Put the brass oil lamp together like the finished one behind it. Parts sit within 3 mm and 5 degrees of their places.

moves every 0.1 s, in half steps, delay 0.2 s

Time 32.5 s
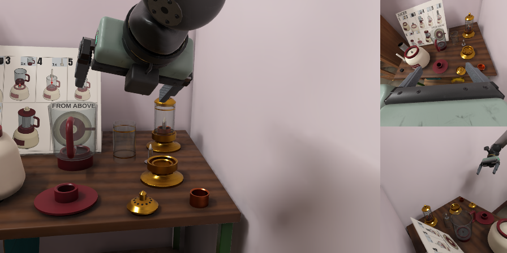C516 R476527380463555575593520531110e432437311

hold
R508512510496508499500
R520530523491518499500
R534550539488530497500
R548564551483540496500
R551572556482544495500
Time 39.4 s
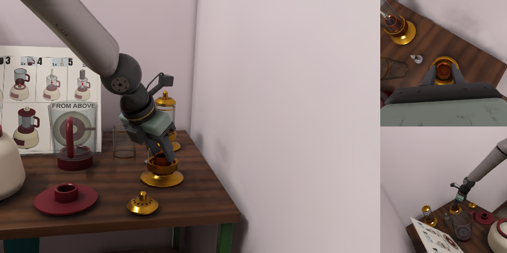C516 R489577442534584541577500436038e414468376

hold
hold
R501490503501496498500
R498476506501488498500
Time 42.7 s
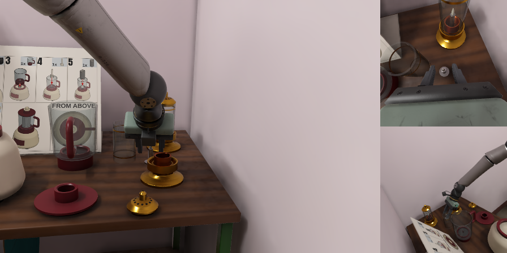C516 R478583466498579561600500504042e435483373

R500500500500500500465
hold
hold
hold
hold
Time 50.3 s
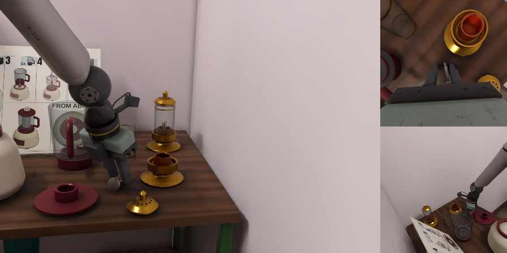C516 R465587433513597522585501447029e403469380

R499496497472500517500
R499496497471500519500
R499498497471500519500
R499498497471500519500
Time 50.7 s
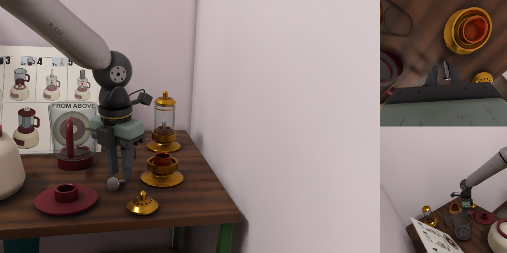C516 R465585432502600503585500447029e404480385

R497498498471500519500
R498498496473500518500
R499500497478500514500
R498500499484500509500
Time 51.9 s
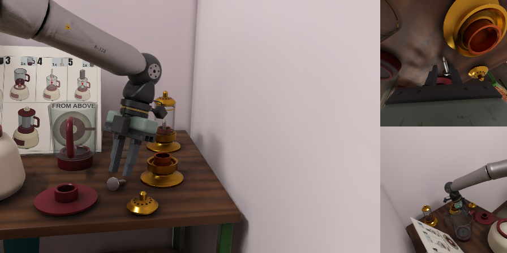C516 R465585431483594470587500451029e416499388

R503512495500478500500
R504518498500486500500
R501520498
R500514500
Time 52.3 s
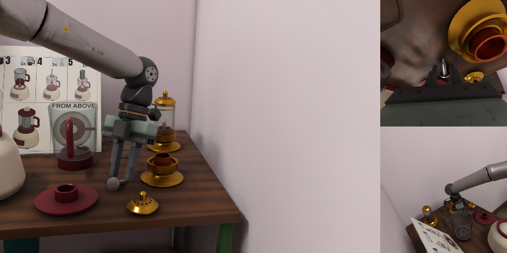C516 R466589431487594468592500462029e415500389

hold
hold
R500498500500500500478
hold
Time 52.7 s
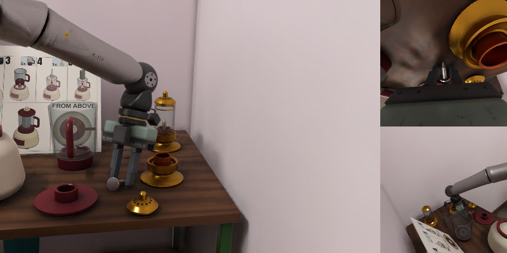C516 R466590431487594468592500462029e415501389

hold
hold
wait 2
R502490501508500496500
R502480504517500492500
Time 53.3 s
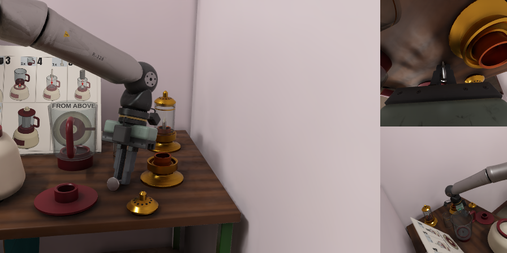C516 R466590431487594469592500462011e415501389

R503470507526500491500
R506466509529500488500e465426488
R506464509531500487500
R506464509532500485500
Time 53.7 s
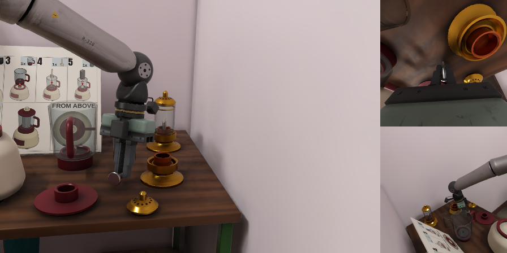C516 R467584432494599486592500462011e408487387

R508466510532502485500
R508466510531502487500
R511468509531500487500
R513470509532500485500
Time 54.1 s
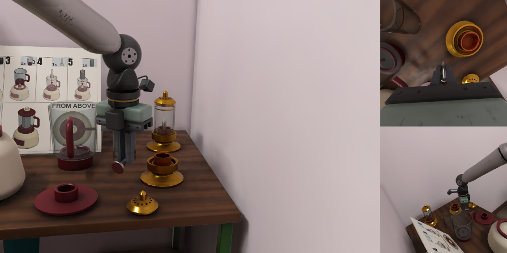C516 R469575434506599513592499461011e403471381

R513472509533500486500
R515472510532500488500
R518474509532500488500
R518478509531502487500
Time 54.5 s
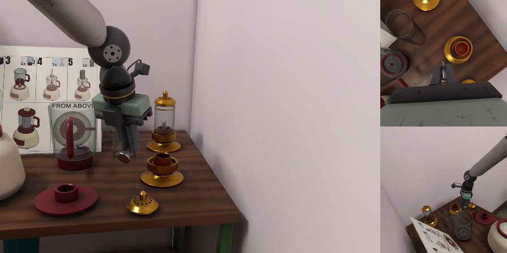C516 R472569436516592537592499461011e406460372

R514482507524502490500
R511488505517500492500
R509500504513500494500
R508502503512500496500e591500436
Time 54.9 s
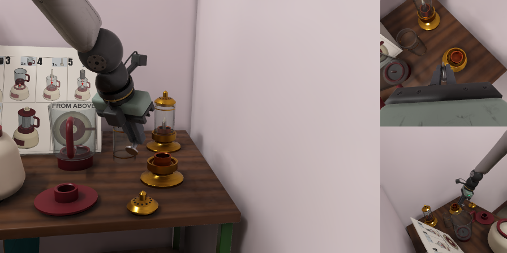C516 R475566438524583551591499460011e417453361

R505500503511498495500e614510415
R501512498508496496500e625536410
R499506504509498497500e629558404
R513472509515502496500e614560398
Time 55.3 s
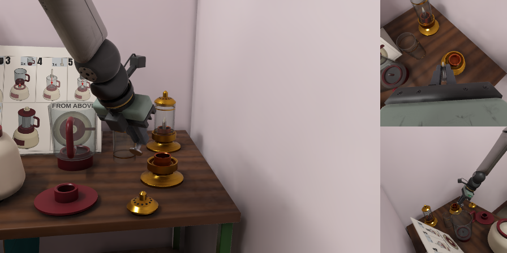C516 R475569438526579556592498460011e440457346

R520464506518502495500e574546425
R513482506515500496500e541534457
R509494508513500494500
R516494508521500490500
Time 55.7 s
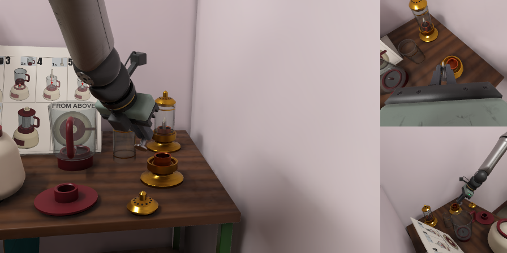C516 R479564439530571564591499459011e457467330

R522492510529500488500
R525490509533500486500
R522492507533500486500
R520496506533500486500
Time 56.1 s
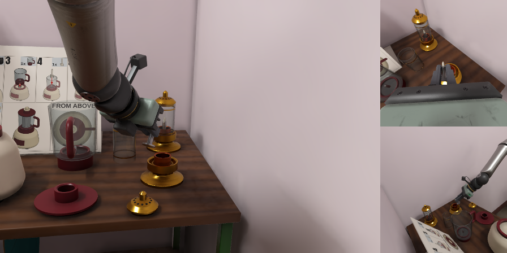C516 R483562440535555575591499459011e469484318

R520500506533500486500
R516506506533500486500
R511510505531500487500
R506512502524500490500
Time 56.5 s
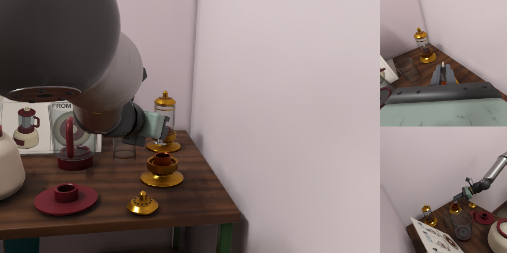C516 R487562442540531586591500458011e477511308

R502512501516500491500
R500514500508500496500
R497512501
R497506501
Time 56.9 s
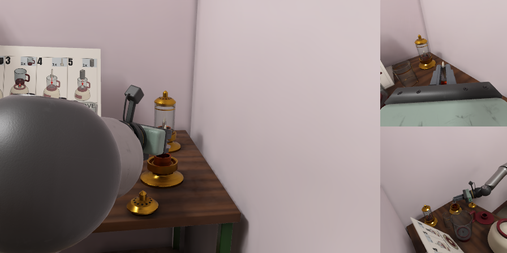C516 R488564442542517589591500458011e477528304

hold
R500502500
hold
hold
R499508502
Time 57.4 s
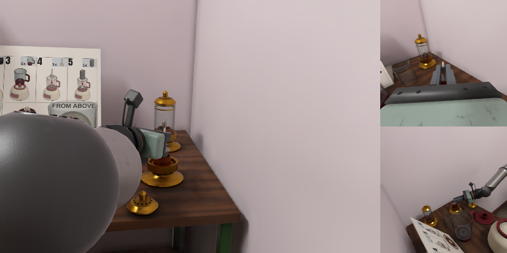C516 R488565442541517589591500458011e477529304

R497514501
R498518499
R501520498
R500522500
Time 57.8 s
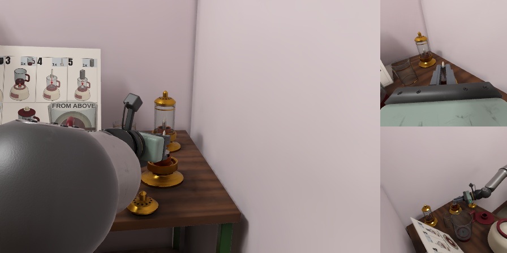C516 R488568442541517589591500458011e476531304

R500522500
R500520500
R500516500
R500508500
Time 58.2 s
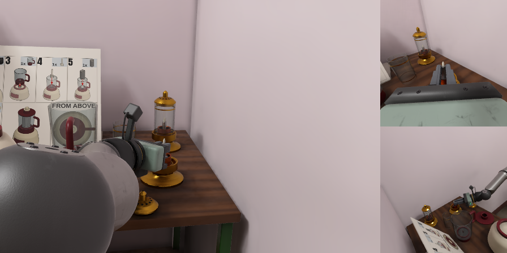C516 R488572442541517589591500458011e476535304

hold
hold
R500502500500500500522
hold
R500500500
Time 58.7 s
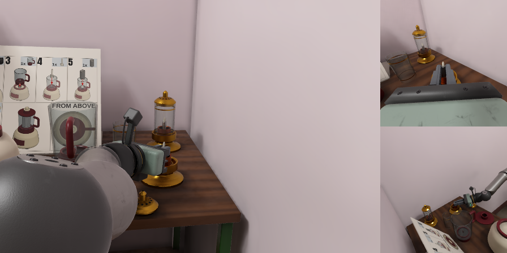C516 R488573442541517589591500458011e476537304

hold
R496486502494496498500
R494466506487486498500
R487450513477474499540e511368517
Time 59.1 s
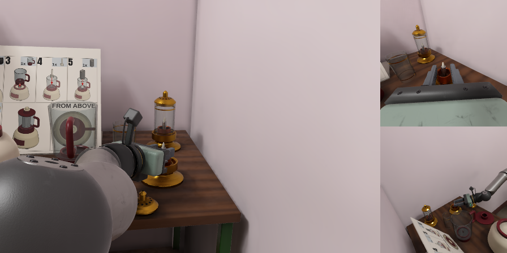C516 R488572442540519590591499459033e476534304

R476446522468464498540e498330535
R466450533463458497540e478320558
R460462538463458497500e457334582
R456472545463458497500
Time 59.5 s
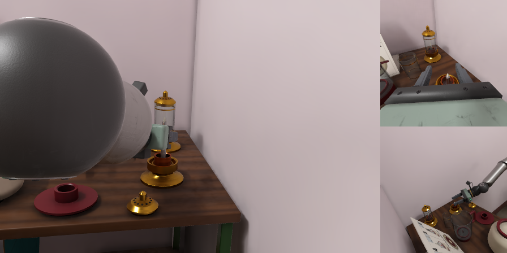C516 R484563446521535591598492480084e475501312

R451484549462458499500
R448492552461458498500
R448498552462458496500
R449500550463458497500
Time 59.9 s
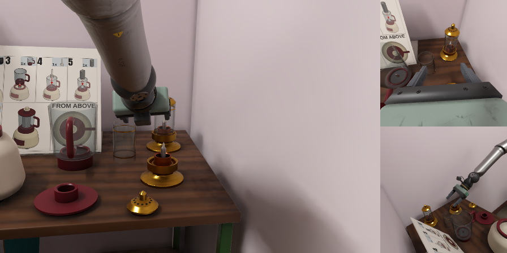C516 R474557456494559580598490515084e461477335

R453504545463458497500
R458510537466464497500
R472516524475472498500
R485516512486484500500
